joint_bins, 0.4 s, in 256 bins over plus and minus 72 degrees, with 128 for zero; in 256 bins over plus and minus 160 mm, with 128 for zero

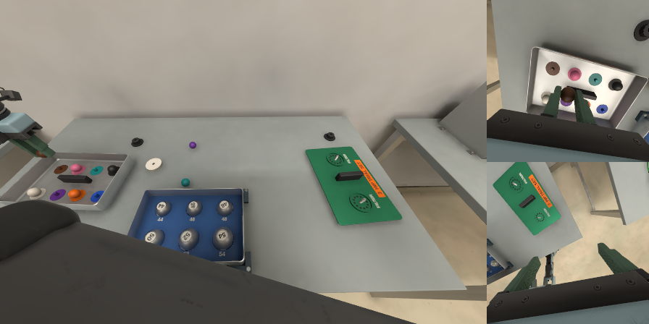R joints 14 121 35 104 -56 99 -150, 409 -402 1150, 0 0 -100, 0 -100 0, 110. L joints 104 95 -74 84 91 -92 3, 361 672 934, 0 -1 -100, 24 -97 1, 26. Torso joints 390. Base. Camera 194 19 1287, 61 15 -78, 25 -97 0

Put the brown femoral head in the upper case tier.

128 128 128 128 128 128 128 255 124 124 127 109 128 132 114 2 128 128 128 128
